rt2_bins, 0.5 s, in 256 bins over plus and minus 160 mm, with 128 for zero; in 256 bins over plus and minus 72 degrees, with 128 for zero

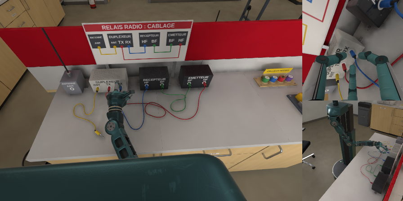R -99 613 62, 0 91 -41, 0 -41 -91, 36, tips 0 -26 152, 22 13 152, -23 13 153. Base. Head 86 52. Camera 35 75 653, 4 61 -79, 100 -7 0

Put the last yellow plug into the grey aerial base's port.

0 128 122 135 128 128 128 193 128 128 128 128 128 128 128 128 128 128 128 128 128 128
